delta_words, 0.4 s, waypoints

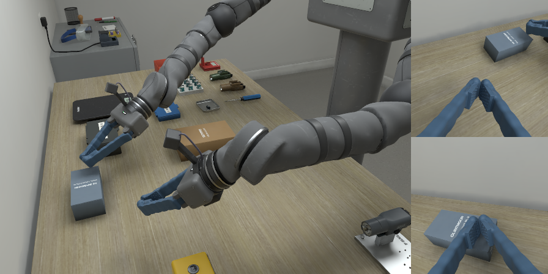R -299 459 679, -67 44 -60, -67 1 74, 0. L -126 443 495, -77 60 22, 28 0 96, 0. Camera 539, -2 51 86, 100 4 0

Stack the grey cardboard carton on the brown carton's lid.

R left 7 down 19 near 4 tipaway 0 L right 0
